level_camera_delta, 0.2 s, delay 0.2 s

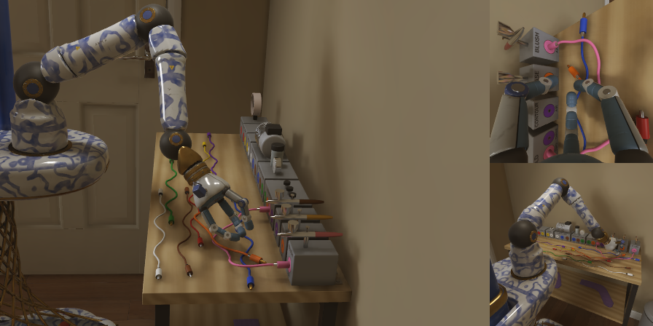R 26 603 1168, 63 65 -42, -53 76 37, 23, tips 0 -32 146, 12 6 147, -11 7 146. Base. Camera 660, 2 35 94, 100 -6 0

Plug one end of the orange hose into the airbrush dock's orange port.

R518510484500502500501t500499499i500500500m500500500 B500500500
